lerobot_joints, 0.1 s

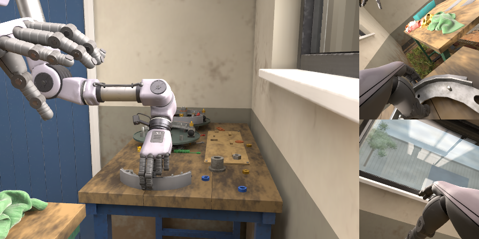R joints -37 8 140 6 -20 19, 381 -256 310, 70 26 -67, 71 -17 68, 96, tips 15 -12 123, 26 105 124, 5 106 125, -16 106 122, -40 102 103. L joints 8 -2 83 35 -92 -92, 405 156 16, 0 0 -100, 5 100 0, 54, tips 15 -12 124, 24 -81 126, 5 -82 125, -11 -40 66, -27 -38 59. Torso joints 618. Base. Camera 577 -676 346, -11 98 -19, 99 11 0
{"right_j1.pos": -37.2, "right_j2.pos": 8.2, "right_j3.pos": 140.3, "right_j4.pos": 5.8, "right_j5.pos": -19.8, "right_j6.pos": 18.8, "right_grip.pos": 100, "right_thumb_x.pos": 15.0, "right_thumb_y.pos": -12.1, "right_thumb_z.pos": 123.1, "right_index_x.pos": 25.9, "right_index_y.pos": 105.4, "right_index_z.pos": 124.4, "right_middle_x.pos": 5.0, "right_middle_y.pos": 106.3, "right_middle_z.pos": 125.3, "right_ring_x.pos": -16.1, "right_ring_y.pos": 106.2, "right_ring_z.pos": 121.7, "right_little_x.pos": -39.7, "right_little_y.pos": 102.0, "right_little_z.pos": 103.2, "left_j1.pos": 7.5, "left_j2.pos": -1.9, "left_j3.pos": 82.9, "left_j4.pos": 34.9, "left_j5.pos": -91.9, "left_j6.pos": -92.1, "left_grip.pos": 56, "left_thumb_x.pos": 15.3, "left_thumb_y.pos": -12.2, "left_thumb_z.pos": 124.1, "left_index_x.pos": 23.6, "left_index_y.pos": -81.0, "left_index_z.pos": 125.8, "left_middle_x.pos": 5.0, "left_middle_y.pos": -81.6, "left_middle_z.pos": 125.4, "left_ring_x.pos": -11.3, "left_ring_y.pos": -40.2, "left_ring_z.pos": 66.2, "left_little_x.pos": -27.0, "left_little_y.pos": -37.6, "left_little_z.pos": 59.2, "t1.pos": 617.6, "forward.pos": 0.0, "left.pos": 0.0, "turn_left.pos": 0.0}

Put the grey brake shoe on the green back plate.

{"right_j1.pos": -37.2, "right_j2.pos": 8.2, "right_j3.pos": 140.3, "right_j4.pos": 5.8, "right_j5.pos": -19.8, "right_j6.pos": 18.8, "right_grip.pos": 100, "right_thumb_x.pos": 15.0, "right_thumb_y.pos": -12.0, "right_thumb_z.pos": 123.1, "right_index_x.pos": 25.9, "right_index_y.pos": 105.4, "right_index_z.pos": 124.4, "right_middle_x.pos": 5.0, "right_middle_y.pos": 106.3, "right_middle_z.pos": 125.3, "right_ring_x.pos": -16.1, "right_ring_y.pos": 106.2, "right_ring_z.pos": 121.8, "right_little_x.pos": -39.7, "right_little_y.pos": 102.0, "right_little_z.pos": 103.2, "left_j1.pos": 7.5, "left_j2.pos": -2.0, "left_j3.pos": 83.1, "left_j4.pos": 34.8, "left_j5.pos": -91.9, "left_j6.pos": -92.1, "left_grip.pos": 49, "left_thumb_x.pos": 15.3, "left_thumb_y.pos": -16.2, "left_thumb_z.pos": 124.1, "left_index_x.pos": 23.6, "left_index_y.pos": -77.0, "left_index_z.pos": 125.8, "left_middle_x.pos": 5.0, "left_middle_y.pos": -77.6, "left_middle_z.pos": 125.4, "left_ring_x.pos": -11.4, "left_ring_y.pos": -40.2, "left_ring_z.pos": 65.9, "left_little_x.pos": -27.3, "left_little_y.pos": -37.5, "left_little_z.pos": 59.3, "t1.pos": 617.6, "forward.pos": 0.2, "left.pos": -0.1, "turn_left.pos": 0.0}
